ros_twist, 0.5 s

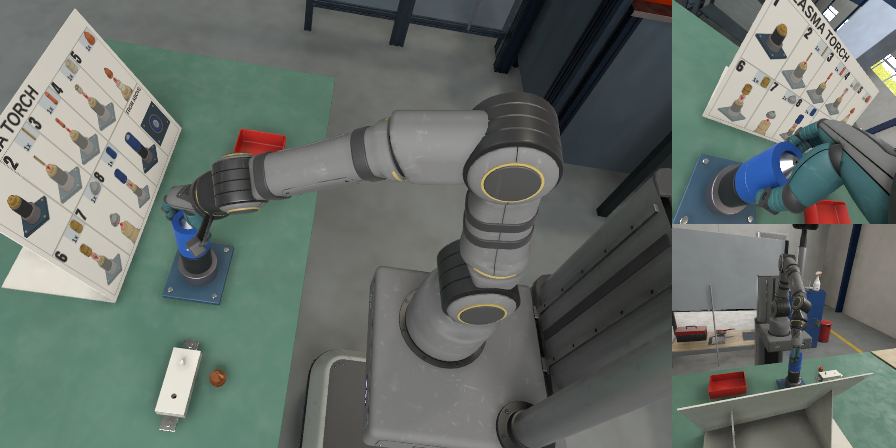R 489 -70 147, -1 0 -100, 85 -52 -1, 45, tips 14 11 105, 17 69 105, 3 68 105. Base. Camera 303 345 815, -5 -57 -82, -99 -9 12

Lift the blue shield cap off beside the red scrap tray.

twist: {linear: {x: 0.001, y: -0.002, z: 0.000}, angular: {x: -0.01, y: 0.00, z: 1.16}}
gripper: {position: 0.030}
thumb: {thumb_x: -0.003, thumb_y: -0.002, thumb_z: 0.000}
index: {index_x: 0.000, index_y: 0.000, index_z: 0.000}
middle: {middle_x: 0.000, middle_y: 0.000, middle_z: 0.000}
cmd_vel: {linear: {x: 0.000, y: 0.000}, angular: {z: 0.000}}
